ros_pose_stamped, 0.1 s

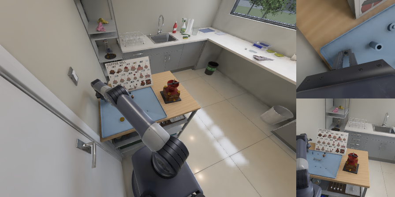R 703 262 22, 11 -4 -99, -26 -96 1, 19. Base. Camera 14 126 747, 60 -24 -76, -38 -93 0
pose: {position: {x: 0.7034, y: 0.2623, z: 0.0224}, orientation: {x: 0.989, y: -0.133, z: 0.059, w: 0.013}}
gripper: {position: 0.0195}
base: {forward: 0.0000, left: 0.0000, turn_left: 0.000}

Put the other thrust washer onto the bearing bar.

pose: {position: {x: 0.6974, y: 0.2381, z: 0.0572}, orientation: {x: 0.989, y: -0.134, z: 0.060, w: 0.013}}
gripper: {position: 0.0099}
base: {forward: 0.0000, left: 0.0001, turn_left: 0.000}
